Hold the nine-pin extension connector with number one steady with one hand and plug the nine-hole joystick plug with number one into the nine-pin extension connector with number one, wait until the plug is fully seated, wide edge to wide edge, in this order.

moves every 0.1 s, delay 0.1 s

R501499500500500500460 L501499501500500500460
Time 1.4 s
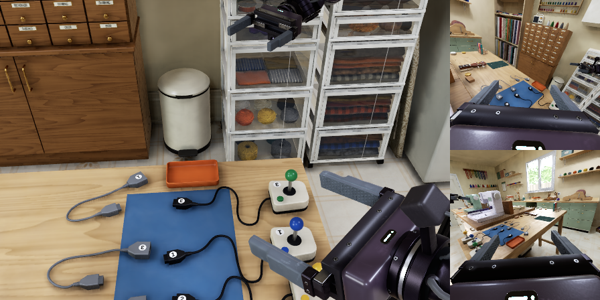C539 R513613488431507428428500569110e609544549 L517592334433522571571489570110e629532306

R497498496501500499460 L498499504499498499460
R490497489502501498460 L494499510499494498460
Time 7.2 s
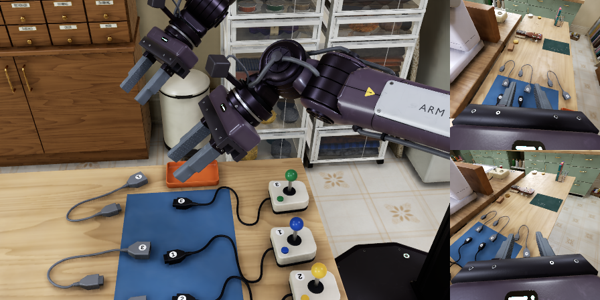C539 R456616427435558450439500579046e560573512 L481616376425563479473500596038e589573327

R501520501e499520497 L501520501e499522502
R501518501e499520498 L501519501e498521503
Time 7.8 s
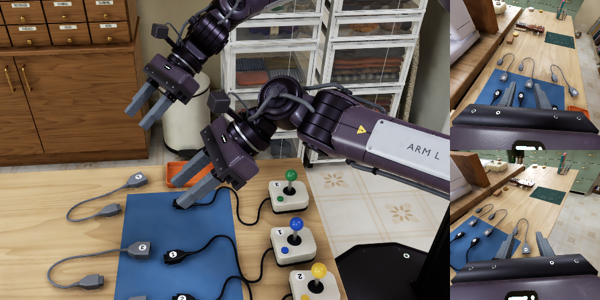C539 R456630427435557450439500579046e560587512 L481630376425563479473500596038e589587327

R502519501e499520498 L501520501e499522502
R502520500e499520498 L501519501e499521502
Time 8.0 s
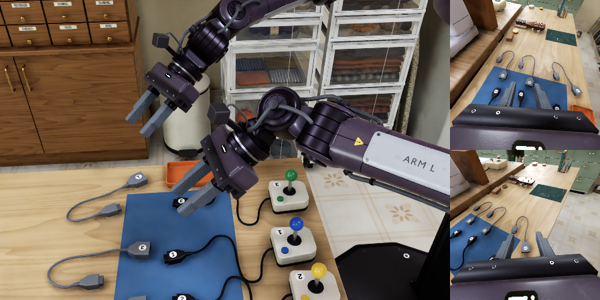C539 R456633427435557450439500579046e560591512 L481633376425563479473500596038e589592327

R501519500e498519498 L501518500e499521502
R501518500e498519498 L501518500e499521502
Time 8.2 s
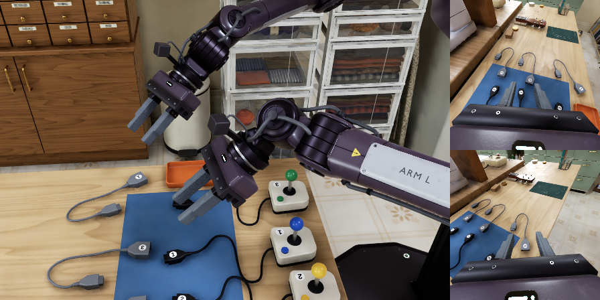C539 R456638427435557450439500579046e560596512 L481638376425563479473500596038e589596327

R501518501e499520498 L501519500e499521502
R501519501e499520498 L501519500e499521502
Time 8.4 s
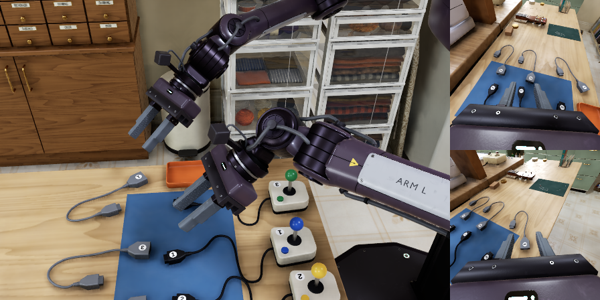C539 R456642427435557450439500579046e560600512 L481642376425563479473500596038e589601327

R501518500e498519498 L501518500e499521502
R501515500e498518499 L501516501e499521502
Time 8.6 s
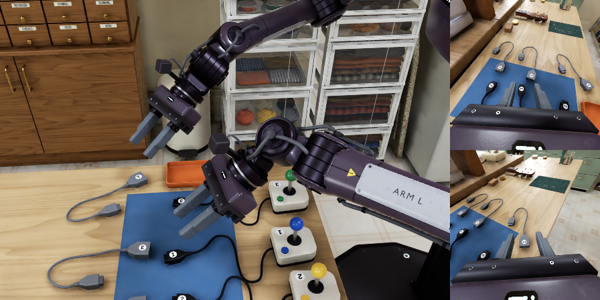C539 R456647427435558450439500579046e560605512 L481647376425563479473500596038e589605327

R501511500e498516499 L501511501e500520502
R501506501e498510499 L501505500e500512502
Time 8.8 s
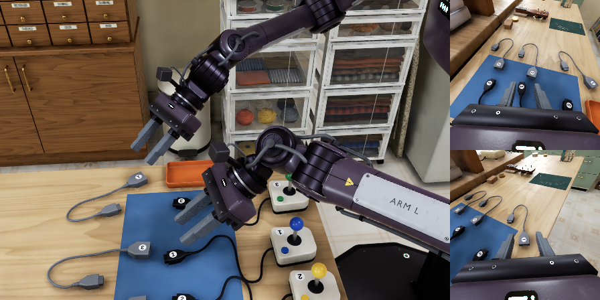C539 R456650427435558450439500579046e560608512 L481650376425563479473500596038e589609327

R501501501 L501501500
hold
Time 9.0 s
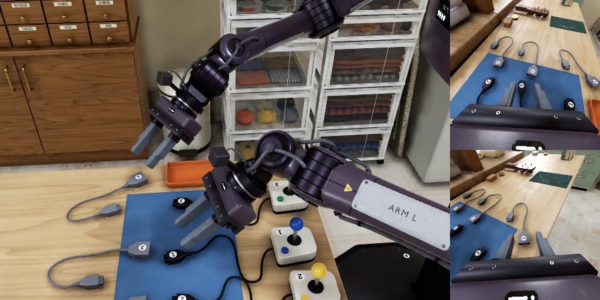C539 R456651427435557450439500579046e560609513 L481651376425563479473500596038e589610327

hold
hold
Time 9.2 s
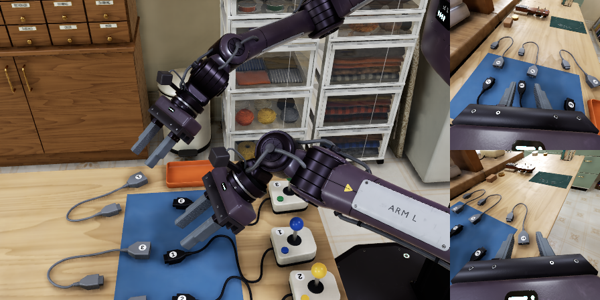C539 R456651427435557450439500579046e560609513 L481651376425563479473500596038e589610327

R499503498 L499502499
R497505495 L496505497
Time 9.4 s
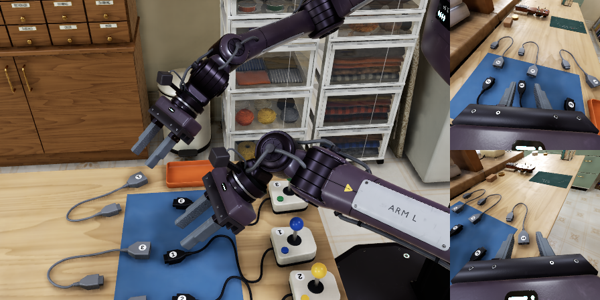C539 R456652427435558450439500579046e560609512 L480652376425563479473500596038e589610327

R495508492 L493509495
R494512491500501501500 L492512494500501500500
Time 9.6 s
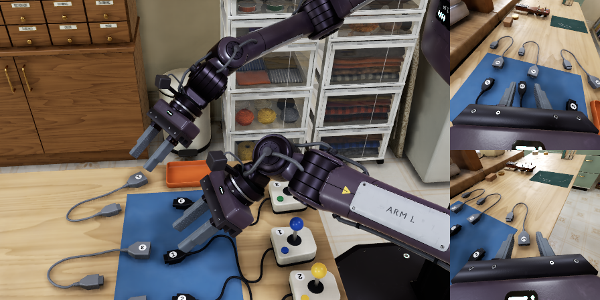C539 R455653425435557450439500579046e559609510 L479653375425563479473500596038e588610327

R496515493 L494514496
R498515496 L497515497
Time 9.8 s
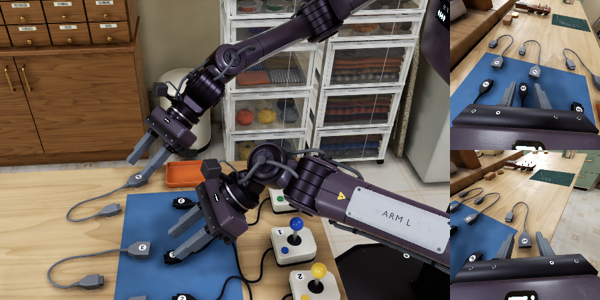C539 R453657423435557450439500579046e558610507 L477657374425563480474500597038e588611328

R500512499 L500513499
R501509499 L501509500
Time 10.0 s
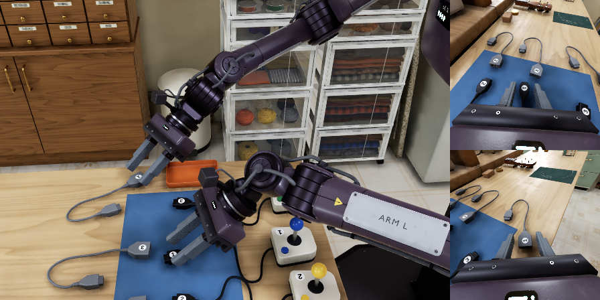C539 R453660423435557450439500580046e558610506 L476660373425563480474500597038e587611328

R501505500 L501504500
hold
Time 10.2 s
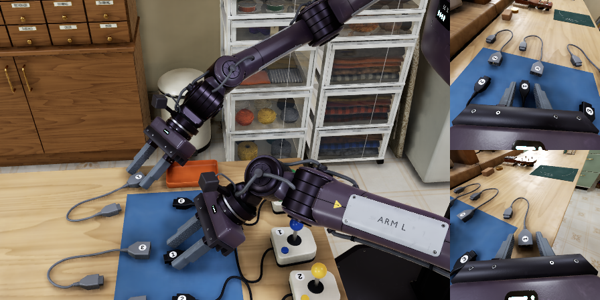C539 R453661423434557450439499580046e558611505 L476661373425563480474500596038e587611328

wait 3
R501499501500501500460 L501500501500501500462
R501499501500500500460
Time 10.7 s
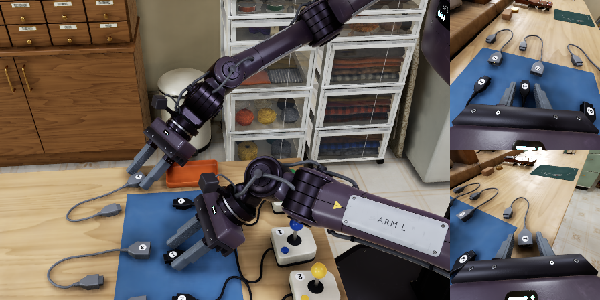C539 R453661423434557451440499580046e558611505 L476661373425563480474500597038e587611328

R501499500500500500460 L501499500
R501499501
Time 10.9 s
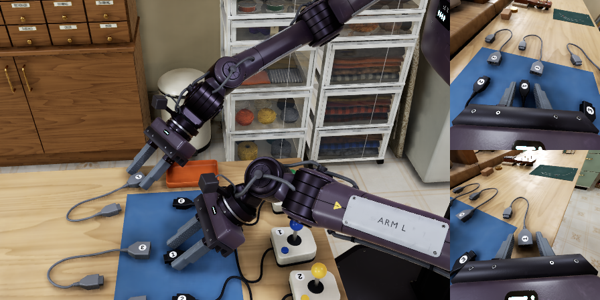C539 R453661423434557451440500580046e558611505 L476661373425563480475500597038e588611328

L501499500
R501500501500500500462
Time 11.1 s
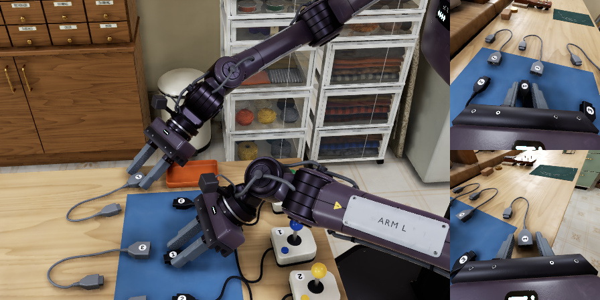C539 R453661423434557451440500580031e558611505 L476661373425563480475500597021e588611328

hold
hold
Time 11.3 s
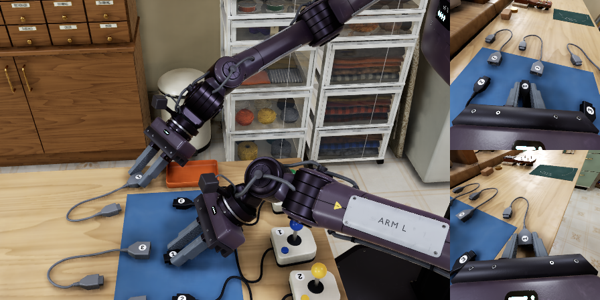C539 R453661423434557451440500580029e558611505 L476661373425563480475500597021e588611328

R501496500499501499500 L501496501501499500500
R502491500497502498500 L501491502503499500500
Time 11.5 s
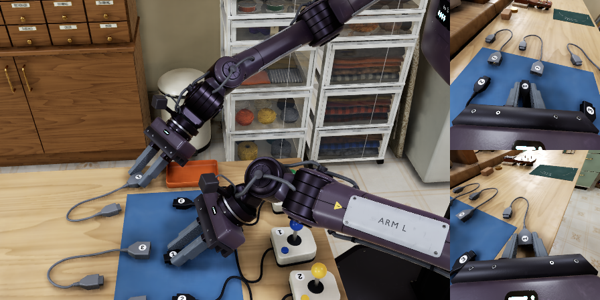C539 R453660423434557451441501581029e558611505 L476660373425563481474499597021e588611328

R502487499494504496500 L500487504507499500500
R502487498489506493500 L500486506512498499500
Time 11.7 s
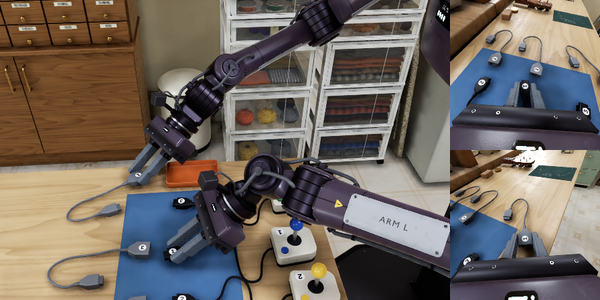C539 R453658423435557450443506582029e558611505 L476658374425564483473495596021e589612329

R503488497487508491500 L500488508516498498500
R503490497487508490500 L499489508516497498500
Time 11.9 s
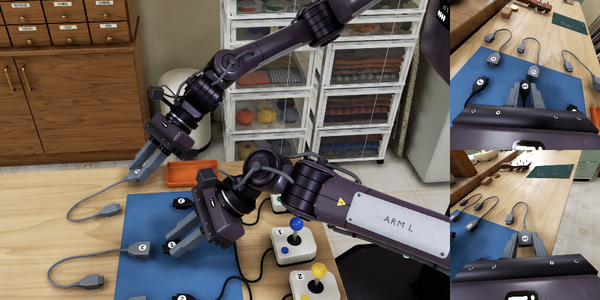C539 R454656422436557449449518584029e559612505 L476655376426567490471483594021e592615331

R503490496486508491500 L499489510516497499500e507517519
R504491496486509491500 L499489512516497499500
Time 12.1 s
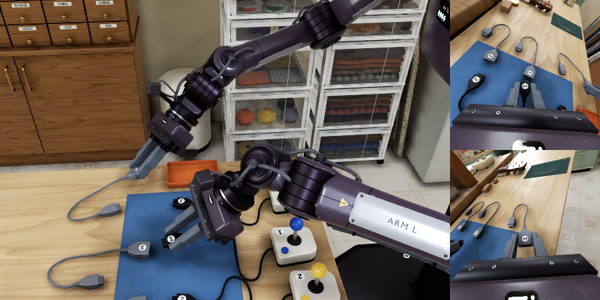C539 R454654421437556446458533584029e560613504 L475653378428569498468469590021e594619335

R504492496487509491500 L499490513516497498500
R504492495487509491500 L498490514516498498500
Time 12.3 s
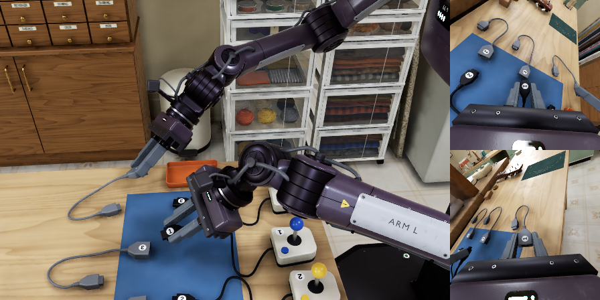C539 R455652420437555445464542584029e561614503 L475651380428570503467462586021e594622339

R504494494486508490500 L498492514515498498500
R504494494486508490500e506508488 L499493515515497498500
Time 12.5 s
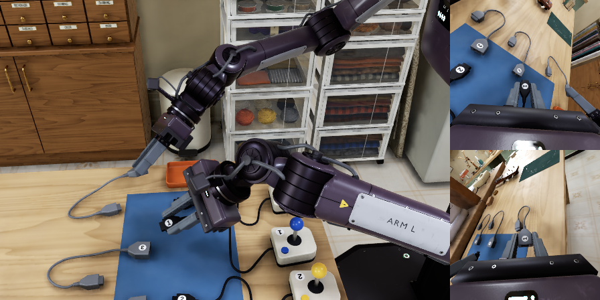C539 R455651419437554444473553580029e562616501 L474649383429570510465452580021e594624344

R505495494487509491500 L498492516516497499500
R505495494487509491500 L498492517516497499500
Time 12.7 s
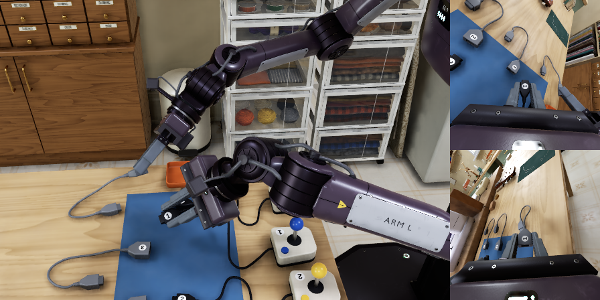C539 R456650417437553442483563576029e565618499 L474648387430569517462443573021e594626348

R504496494486509491500 L498493517516497498500
R505497494486508491500 L498495517516498498500
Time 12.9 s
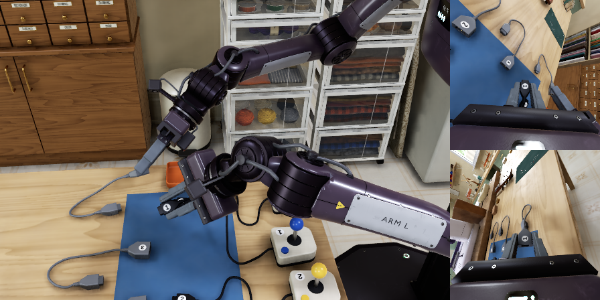C539 R457649416437551441493571570029e566620497 L473646391430567524460435564021e594627352

R505497494487508491500 L498495517515498499500
R504497494487509491500 L498495517515497499500e498503520
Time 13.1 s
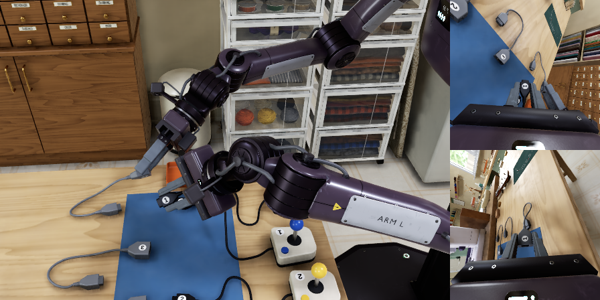C539 R458649414437549440505580560029e568621495 L472645395430564532458427553021e593628356

R504498495486509491500 L498495516516497499500e498503521
R504499495486508491500 L498496516516497499500
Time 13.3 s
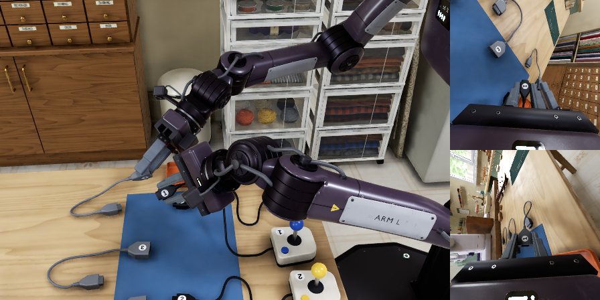C539 R458649413436548439512584553029e570623493 L472645398430561537456422545021e593629361

R504500495487508490500 L498497516516497498500
R504500496487509490500 L498497515516498498500
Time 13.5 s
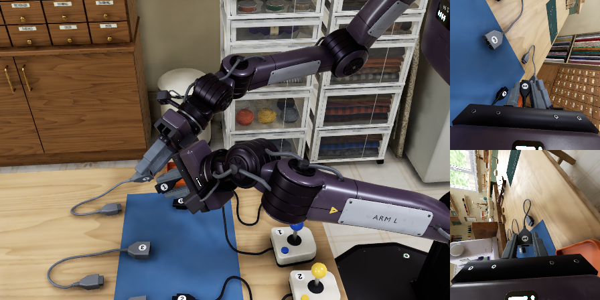C539 R459649412436546438522588543029e572624490 L471644402430557543454418534021e593630364

R504499496487509491500 L499498514516498499500
R503500497487509491500 L500498513516497499500
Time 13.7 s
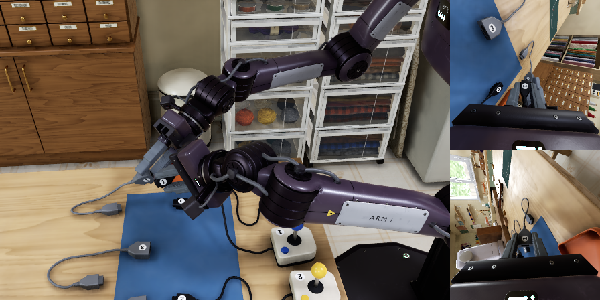C539 R460649411435545438531589532029e574625488 L471644405430552549453415523021e593630367

R502500498487508491500 L500499511515497499500
R502500498487507492500 L499499510514498499500
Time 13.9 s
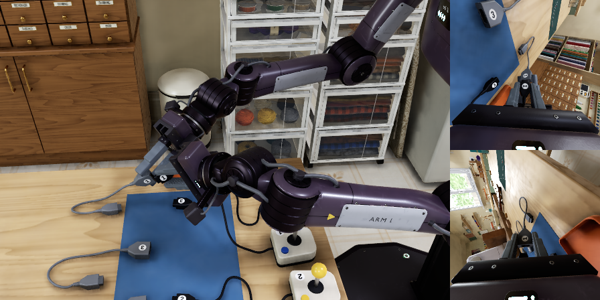C539 R460649411434543438540590520029e576626485 L470644407429547553451413512021e594631370

R502501499489507493500 L500500507512498499500
R501500500492505494500e504502488 L501500505509498499500
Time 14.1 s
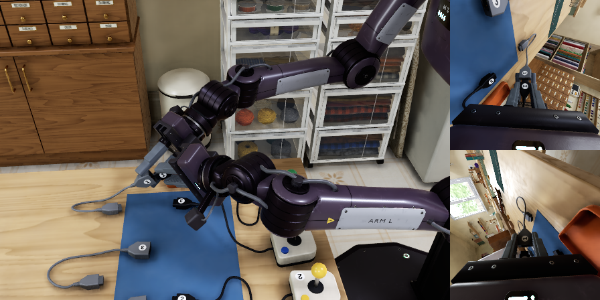C539 R460650410433541438547588509029e578627483 L470644409429542557450413501021e594631372

R501499500495503496500 L501500503506499499500
R502499499497502498500 L501499502503500500500
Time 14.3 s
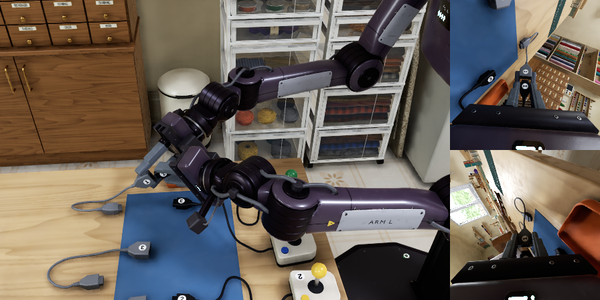C539 R460650410434541438549587505029e578628481 L470644409429540558450414498021e595631373

L500499501502500500500
L501499501
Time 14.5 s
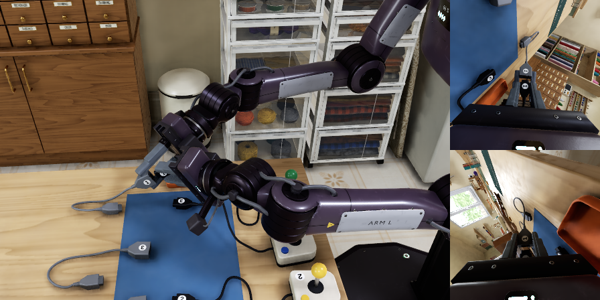C539 R460650410433541438549587504029e579628481 L470644410429539558450414497021e594631373

hold
hold
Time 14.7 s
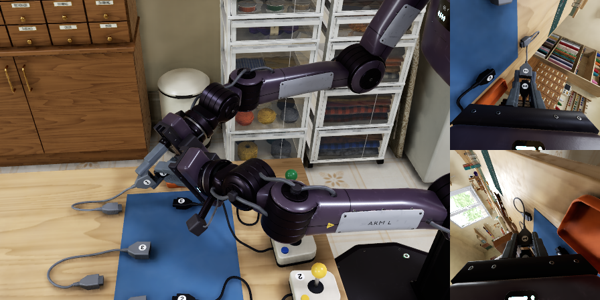C539 R460650410433541438549587504029e579628481 L470644410429539558450414496021e594631373

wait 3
L499500500e497499504
L498501499500499501500e497498504
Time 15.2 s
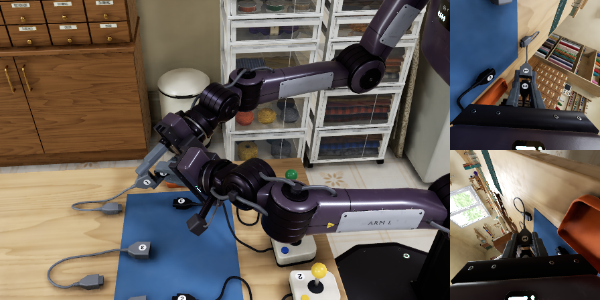C539 R460650410433541438549587504029e579628481 L470644410429539558450414497021e594631374

L498501499
L498502500501500501500
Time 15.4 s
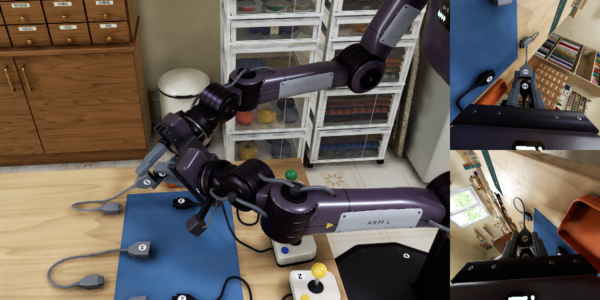C539 R460650410433541438549587504029e579628481 L469645409428539558450413496021e594631374

L498501500
L499500500
